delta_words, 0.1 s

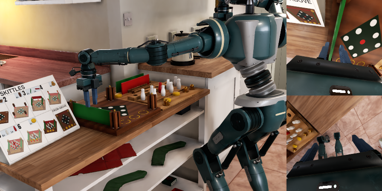R 462 246 1967, 0 100 0, 89 0 46, 110. L -249 455 1375, 0 100 1, 60 0 80, 33. Base. Camera 1295, -1 30 95, 100 4 0

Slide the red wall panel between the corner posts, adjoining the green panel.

R right 0 L right 7 up 12 away 18 cw 4
